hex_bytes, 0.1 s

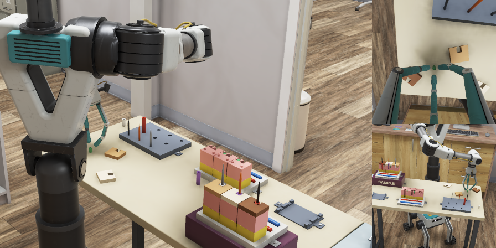R -289 867 1686, 0 100 0, 34 0 -94, 25, tips 0 -19 199, 16 9 199, -17 10 200. Base. Camera 902, 1 42 91, 100 -3 0

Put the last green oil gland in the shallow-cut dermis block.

8027FD819800800800DB8800800800800800800800800800800800800
